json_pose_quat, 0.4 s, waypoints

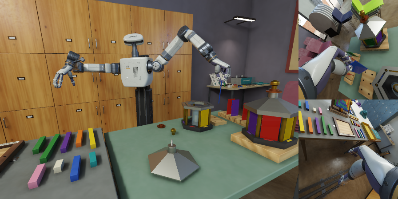R 601 -271 283, 0 0 -100, 100 0 0, 96, tips 15 -12 123, 21 106 124, 4 106 125, -13 107 122, -28 104 102. L 336 720 286, -1 2 -100, -18 -98 -2, 0, tips 15 -38 124, 23 -53 125, 7 -52 125, -10 -42 56, -22 -41 51. Base. Camera 1306 611 368, -91 -35 -21, -35 93 -4
{"right": {"position": [0.601, -0.271, 0.283], "rotation": [0.000, -0.707, -0.707, 0.000], "gripper": 0.096, "thumb": [0.015, -0.012, 0.123], "index": [0.021, 0.106, 0.124], "middle": [0.004, 0.106, 0.125], "ring": [-0.013, 0.107, 0.122], "little": [-0.028, 0.104, 0.102]}, "left": {"position": [0.336, 0.720, 0.286], "rotation": [0.012, -0.996, 0.090, 0.005], "gripper": 0.000, "thumb": [0.015, -0.038, 0.124], "index": [0.023, -0.053, 0.125], "middle": [0.007, -0.052, 0.125], "ring": [-0.010, -0.042, 0.056], "little": [-0.022, -0.041, 0.051]}, "base": [0.000, 0.000, 0.000]}

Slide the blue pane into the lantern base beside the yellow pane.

{"left": {"position": [0.381, 0.648, 0.308], "rotation": [0.018, -0.991, -0.130, 0.002], "thumb": [0.017, -0.051, 0.119], "index": [0.022, -0.046, 0.123], "middle": [0.006, -0.046, 0.122], "little": [-0.021, -0.041, 0.052]}}
